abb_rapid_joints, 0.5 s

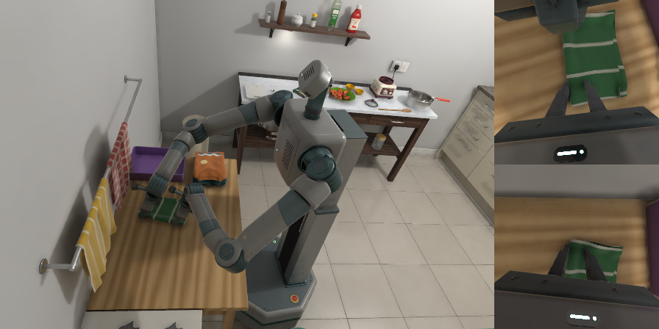R joints 66 11 -87 71 47 -86 -95, 716 -78 19, 27 -25 -93, -37 -92 14, 36. L joints 55 22 -81 103 45 -75 59, 573 -19 19, 26 -25 -93, -37 -92 14, 38. Torso joints 786. Base. Camera 639 980 1238, -26 -72 -65, -96 23 13
T_ROB_R: MoveAbsJ [65.9,11.1,-87.2,71.3,47.3,-86.5,-95.4], vmax, fine, tool0;
T_ROB_R: g_MoveTo 36.2;
T_ROB_L: MoveAbsJ [54.6,21.9,-81.3,103.3,44.6,-74.8,58.8], vmax, fine, tool0;
T_ROB_L: g_MoveTo 38.2;
Set_torso [785.7];
Set_base [0.0,0.0,0.0];

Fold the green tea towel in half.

T_ROB_R: MoveAbsJ [65.7,10.9,-87.3,70.7,47.2,-86.3,-95.6], vmax, fine, tool0;
T_ROB_R: g_MoveTo 28.3;
T_ROB_L: MoveAbsJ [54.3,21.9,-81.3,102.9,44.2,-74.1,58.7], vmax, fine, tool0;
T_ROB_L: g_MoveTo 30.5;
Set_base [0.1,0.2,0.0];
